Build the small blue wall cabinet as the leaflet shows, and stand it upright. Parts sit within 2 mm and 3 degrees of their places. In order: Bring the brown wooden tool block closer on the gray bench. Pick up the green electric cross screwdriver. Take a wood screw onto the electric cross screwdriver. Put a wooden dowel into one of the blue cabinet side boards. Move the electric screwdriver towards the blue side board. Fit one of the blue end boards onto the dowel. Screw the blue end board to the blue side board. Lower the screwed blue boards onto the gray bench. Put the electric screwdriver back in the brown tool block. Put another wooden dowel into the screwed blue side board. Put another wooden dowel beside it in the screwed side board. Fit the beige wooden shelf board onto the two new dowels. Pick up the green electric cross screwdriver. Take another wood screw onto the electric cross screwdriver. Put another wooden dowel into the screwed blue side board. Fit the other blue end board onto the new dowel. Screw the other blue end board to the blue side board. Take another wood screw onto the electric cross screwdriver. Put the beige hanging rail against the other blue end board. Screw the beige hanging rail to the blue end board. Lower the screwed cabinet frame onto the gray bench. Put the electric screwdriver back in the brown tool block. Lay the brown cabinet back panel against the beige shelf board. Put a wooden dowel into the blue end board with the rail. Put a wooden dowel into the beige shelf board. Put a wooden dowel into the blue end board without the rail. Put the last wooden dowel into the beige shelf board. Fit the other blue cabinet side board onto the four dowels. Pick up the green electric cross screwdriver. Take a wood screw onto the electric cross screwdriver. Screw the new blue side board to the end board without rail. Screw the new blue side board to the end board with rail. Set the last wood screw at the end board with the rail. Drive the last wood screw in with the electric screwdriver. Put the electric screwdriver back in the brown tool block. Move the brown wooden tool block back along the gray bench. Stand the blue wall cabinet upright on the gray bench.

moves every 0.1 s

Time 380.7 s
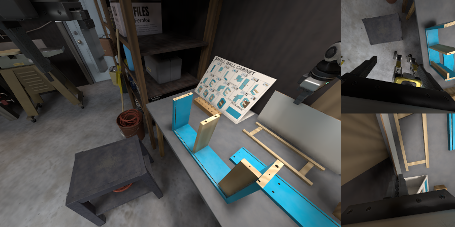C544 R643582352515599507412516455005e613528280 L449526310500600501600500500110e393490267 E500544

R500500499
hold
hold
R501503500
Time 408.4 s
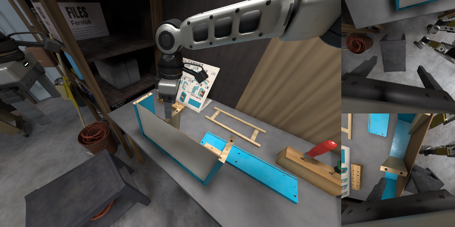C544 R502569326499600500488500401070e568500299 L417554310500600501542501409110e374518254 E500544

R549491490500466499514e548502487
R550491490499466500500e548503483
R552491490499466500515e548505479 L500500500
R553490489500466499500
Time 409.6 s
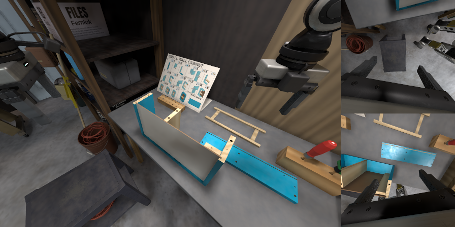C544 R568556313500600500599500483109e620513265 L417554310500600501542501409110e374518254 E500544

R541493492500467499500
R532494493499473500500
R522496496499480500500
R511498499500489499500
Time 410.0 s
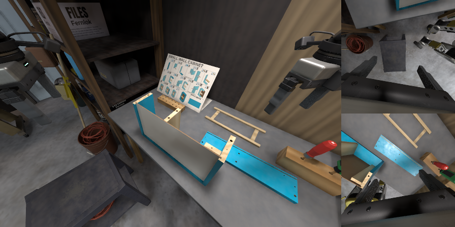C544 R582554310499600500597501523109e625518256 L417554310500600501542501409110e374518254 E500544

hold
hold
hold
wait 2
R499500501
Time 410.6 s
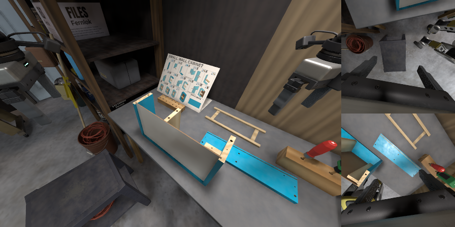C544 R582554310500600500596500526109e625518256 L417554310500600501542501409110e374518254 E500544

hold
hold
hold
B501500497
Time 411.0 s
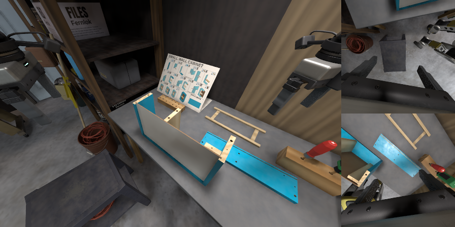C544 R582554310500600500597500526109e625518256 L417554310500600501542501409110e374518254 E500544

B503500487
B506500473
R501500500 L501500501 B509500459
B512499448
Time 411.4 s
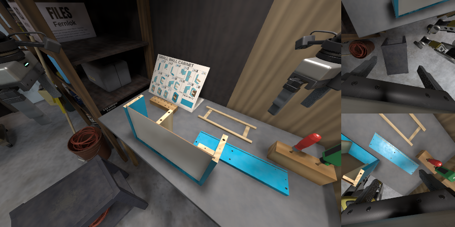C544 R582554310500600500597500526109e625518258 L417554310500600501542501409110e374518251 E500544

R501500500 L501500501 B515499438
B516499431
R501500500 L501500501 B517499426
R501500499 B517499425
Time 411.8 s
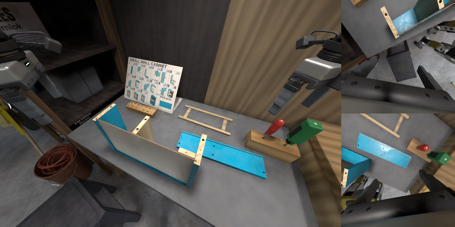C544 R583554310500600500597500526109e624518258 L417554310500600500542500409110e374518250 E500544

B517499426
B516499430
B514499437
B512499447
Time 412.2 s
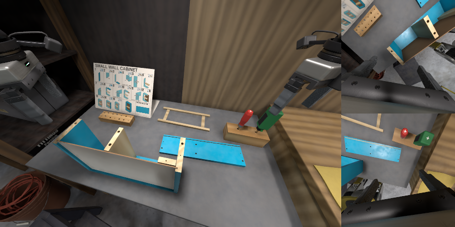C544 R583554310500600500596500526109e625519257 L417554310500600500542500409110e374518251 E500544

R499500500 B510499458
L499500499 B507500471
B503500485
R498499500 L498500498
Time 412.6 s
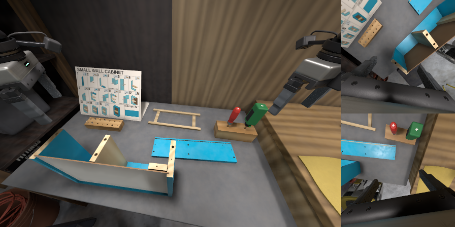C544 R582554310500600500596500526109e625518255 L417554310500600500542500409110e374518254 E500544

hold
R500500500
hold
hold
R500500500
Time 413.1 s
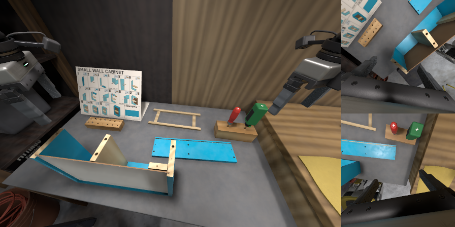C544 R582554310500600500597500526109e625518256 L417554310500600501542501409110e374518254 E500544

hold
hold
L499511509
L497523520
L496536533500501500500
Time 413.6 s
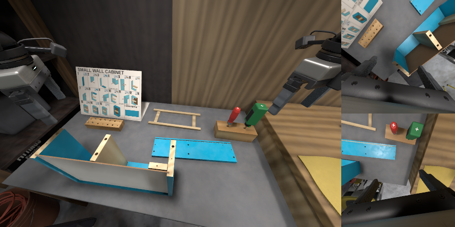C544 R582554310500600500597500526109e625518256 L417557313500600501542501409110e375518256 E500544

L495544541500503500487
L494548544500507500500
L494548545501511500466
L494549546501512500500e518507533
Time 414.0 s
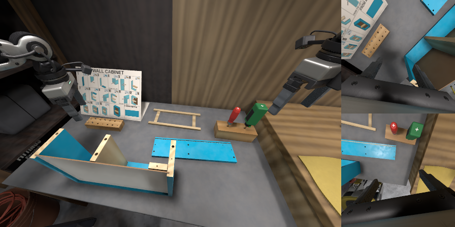C544 R582554310500600500596500526109e625518256 L414578332500600500533500406074e380521268 E500544

L494549546501512500479
L494549546501512501500
L494550544501511501479
L494550542501507500500
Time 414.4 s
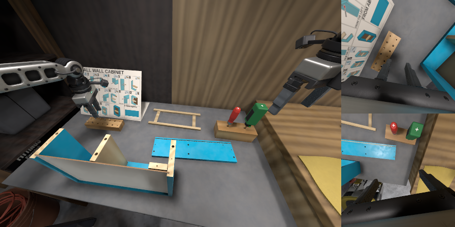C544 R582553310500600500597500526109e625518256 L411599351500600499517499401032e391528284 E500544

L495548540501503500488
L496540532
L498531523
L498517513
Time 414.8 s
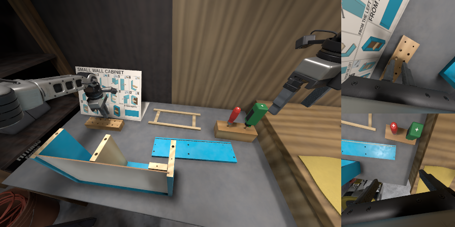C544 R582553310500600500597500526109e625518256 L410616364500600499514499401020e406540295 E500544

L500506505
hold
hold
hold
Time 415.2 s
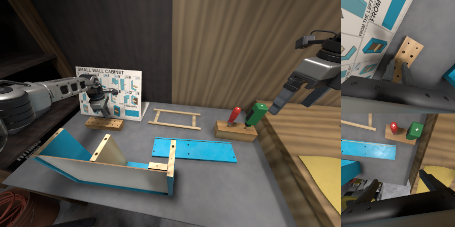C544 R582553310500600500597500526109e625518256 L410618365500600500514500401020e408541296 E500544

hold
hold
L498514499
L497526499
L498522499500501500500
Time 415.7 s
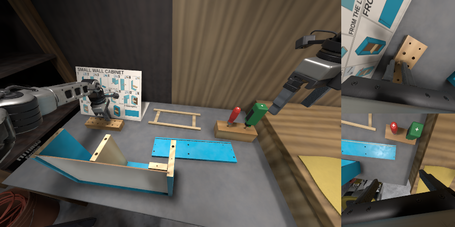C544 R582553310500600500597500526109e625518256 L409624365500600500514500401020e410545297 E500544

hold
hold
hold
L500500500
L500500500500500500480
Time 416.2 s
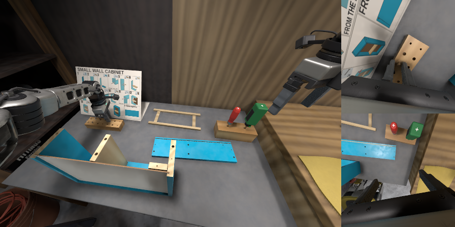C544 R582553310500600500597500526109e625518256 L409625365500600500513500401020e410546297 E500544

hold
hold
hold
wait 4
L501501500
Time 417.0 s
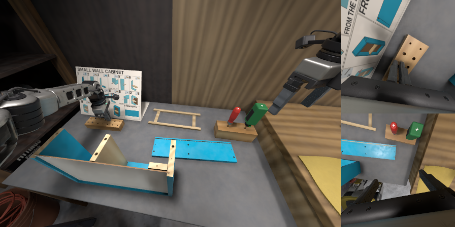C544 R582553310500600500597500526109e625518256 L409625365500600500513500401006e410546297 E500544

hold
hold
L500495500
L500487500
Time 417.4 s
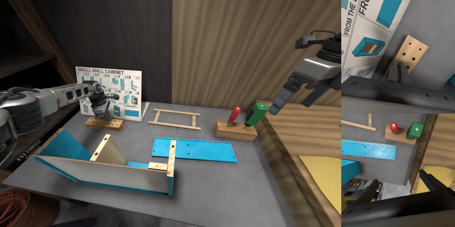C544 R582553310500600500597500526109e625518256 L409625365500600500513500401006e410545297 E500544

L501475499500501500500
L504468496500503500500
L514463488500510500500
L525461479500517500500
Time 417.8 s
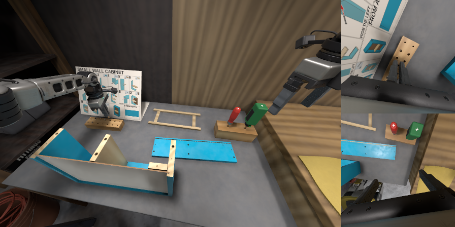C544 R582553310500600500597500526109e625518256 L412612363500600501506501400006e402537293 E500544

Re500499500 L534462471500520500500e477471484
L540466467499521500500
L543470465499520500500
L544472464499519500500
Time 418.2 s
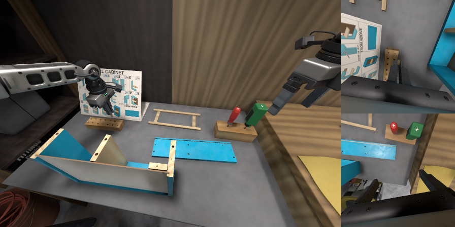C544 R582554310500600500597500526109e625518256 L428597350500600502477501403006e394526287 E500544

L545474463499517500500
L546476463499517499500
L546478463499517499500
L547478463499516500500e510485506
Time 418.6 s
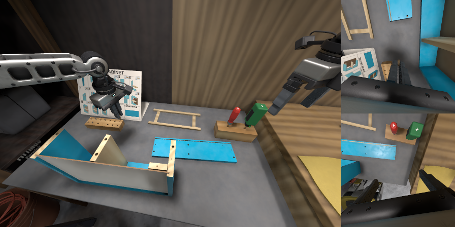C544 R582554310500600500597500526109e625518256 L447587334500600501453501412006e393521286 E500544

L548479463499516500500e516483510
L548481462499516500500
L547482462499517500500
L548482463499517500500
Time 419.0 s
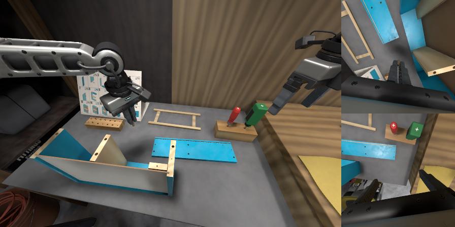C544 R582554310500600500597500526109e625518256 L465579320500600501436501423006e401514290 E500544

L549483463499518500500
L549485463500518500500
L549488464500515499500e542485515
L548490466499512499500
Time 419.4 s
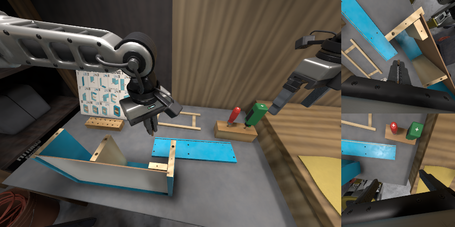C544 R582554310501600500597499526109e625518256 L488571303500600501417500445006e416508297 E500544

L540492473499507500500
L529496481
L515499491
L505500497500500499500
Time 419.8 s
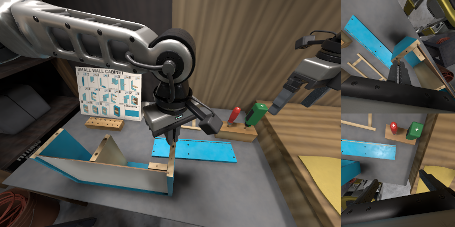C544 R582554310500600500597500526109e625518256 L501569294499600500413499450006e430506301 E500544

hold
hold
hold
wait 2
L500502501
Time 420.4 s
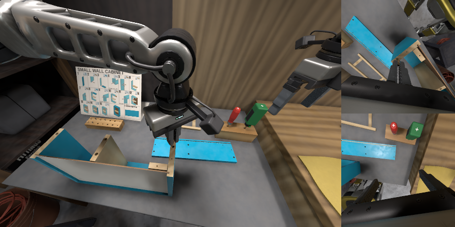C544 R582554310500600500597500526109e625518256 L501569294500600500413500450006e430506301 E500544

L501504502
L501506502
L501507502
L500507501
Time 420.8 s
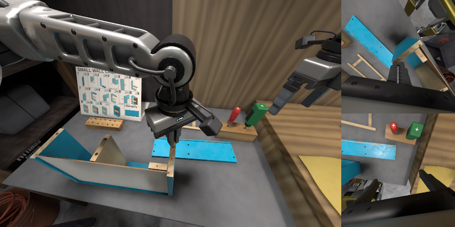C544 R582554310500600500597500526109e625518256 L502572295500600500413500450006e430507301 E500544

L500506500
L500505500
L500504500
hold
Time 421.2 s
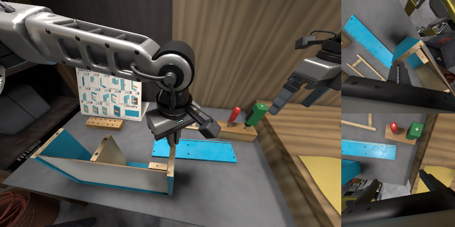C544 R582554310500600500597500526109e625518256 L502573295500600501413500450006e430508302 E500544

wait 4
L499502500
L499501499500500500514
hold
L499501499
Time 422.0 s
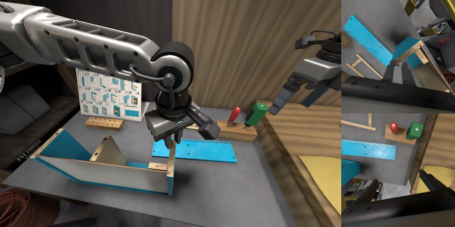C544 R582554310500600500597500526109e625518256 L501573294500600501413500450020e430508301 E500544

hold
L500499500
L501492501
L503486502
L507489504
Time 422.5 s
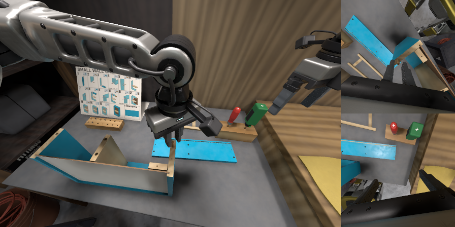C544 R582554310500600500597500526109e625518256 L502570295500600501413501450020e430506301 E500544

L511496506
L508500505
L503501502
L500503500
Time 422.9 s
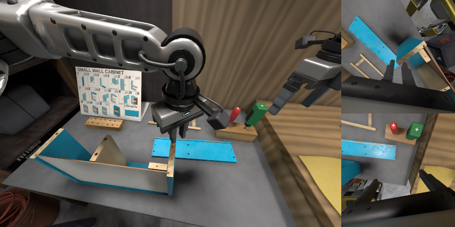C544 R582554310500600500596500526109e625518256 L505570296500600500413500450020e433506302 E500544

L500505500
L500509500
L500512500
L500514500
